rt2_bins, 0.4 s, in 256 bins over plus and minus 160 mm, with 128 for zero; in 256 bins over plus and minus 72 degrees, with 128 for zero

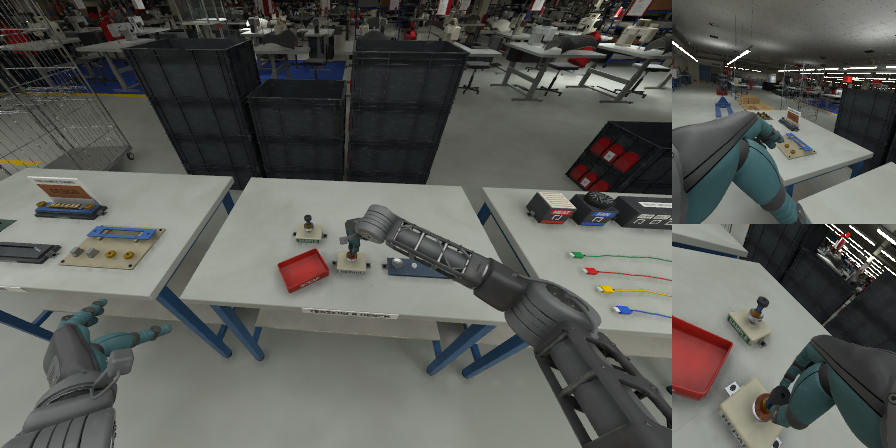R 673 -233 109, -1 0 -100, 100 -6 -1, 13, tips 15 27 124, 15 67 126, 6 44 74, -10 40 66. L 509 258 291, 71 -19 -68, -51 -81 -30, 96, tips 15 12 123, 21 -106 124, 4 -106 125, -13 -107 122. Base. Head -19 45. Camera 237 -26 689, 67 -23 -71, -32 -95 0

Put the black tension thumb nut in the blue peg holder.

0 128 128 128 128 128 128 255 129 130 127 128 126 127 128 128 126 128 128 126 128 128 128 128 128 128 0 128 128 128 128 128 128 128 128 128 128 128 128 128 128 128 128 128
